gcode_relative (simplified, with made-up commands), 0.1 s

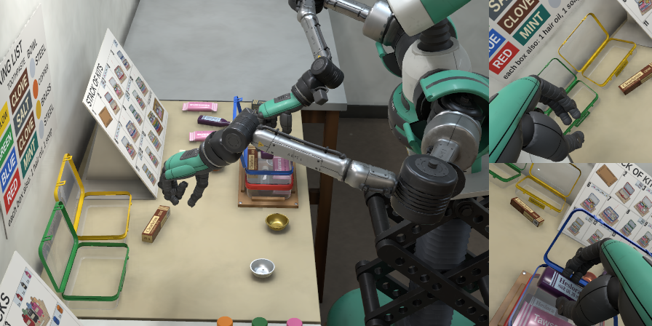R 427 17 130, 15 13 -98, 99 -2 14, 24, tips 16 28 124, 24 68 125, 7 68 125, -10 43 56, -22 42 51. L 599 342 204, 8 -5 -100, -94 33 -9, 15, tips 15 -32 124, 23 -62 125, 6 -62 125, -10 -40 66, -21 -39 60. Base. Camera 488 1582 1075, 0 -84 -54, -100 0 1

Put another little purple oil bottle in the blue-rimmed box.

T1 G91 G1 X0.3 Y0.0 Z-1.9 A0.0 B-0.5 C0.5 S9.9
T2 G91 G1 X0.0 Y0.0 Z0.0 A0.0 B0.0 C0.0 S15.2
